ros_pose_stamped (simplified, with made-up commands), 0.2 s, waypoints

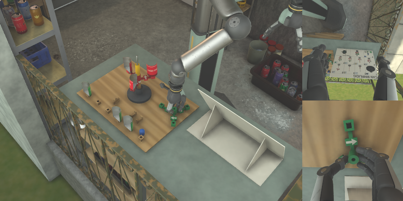R 346 -461 45, -1 0 -100, -49 87 1, 22, tips 0 -19 144, 23 18 146, 0 21 147, -23 17 145. L 482 -48 448, 0 0 -100, 93 37 0, 126, tips 0 76 145, 23 -74 147, 0 -74 147, -23 -74 147. Camera 1229 -950 1232, -62 25 -75, 38 92 0
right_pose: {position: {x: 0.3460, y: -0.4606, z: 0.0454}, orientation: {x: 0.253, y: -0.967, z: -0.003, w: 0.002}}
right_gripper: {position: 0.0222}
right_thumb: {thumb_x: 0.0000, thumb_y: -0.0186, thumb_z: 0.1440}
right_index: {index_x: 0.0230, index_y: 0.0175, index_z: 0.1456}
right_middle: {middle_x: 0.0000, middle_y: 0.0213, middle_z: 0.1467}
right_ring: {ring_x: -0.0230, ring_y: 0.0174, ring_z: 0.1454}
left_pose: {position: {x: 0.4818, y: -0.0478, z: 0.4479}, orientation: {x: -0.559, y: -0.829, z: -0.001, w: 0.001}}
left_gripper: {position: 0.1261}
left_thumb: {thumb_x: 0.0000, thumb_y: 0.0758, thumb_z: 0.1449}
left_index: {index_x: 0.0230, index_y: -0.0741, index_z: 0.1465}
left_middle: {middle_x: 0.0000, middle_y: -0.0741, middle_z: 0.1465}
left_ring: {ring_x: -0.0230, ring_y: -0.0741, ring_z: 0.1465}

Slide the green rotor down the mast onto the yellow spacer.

right_pose: {position: {x: 0.3457, y: -0.4602, z: 0.0459}, orientation: {x: 0.253, y: -0.967, z: -0.002, w: 0.002}}
right_gripper: {position: 0.0069}
right_thumb: {thumb_x: 0.0000, thumb_y: -0.0110, thumb_z: 0.1420}
right_index: {index_x: 0.0230, index_y: 0.0145, index_z: 0.1456}
right_middle: {middle_x: 0.0000, middle_y: 0.0123, middle_z: 0.1447}
right_ring: {ring_x: -0.0230, ring_y: 0.0144, ring_z: 0.1454}
left_pose: {position: {x: 0.4817, y: -0.0476, z: 0.4480}, orientation: {x: -0.559, y: -0.829, z: -0.001, w: 0.001}}
